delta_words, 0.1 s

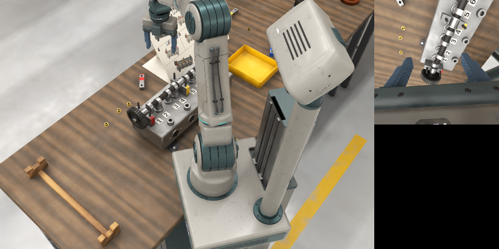R -93 959 1078, -1 100 -8, 96 -1 -27, 83. Base. Camera 1312, 0 80 61, 100 0 0

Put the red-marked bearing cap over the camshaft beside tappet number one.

R left 22 down 15 away 27 tipnear 4 ccw 20 tipleft 1 open 19 B500500500
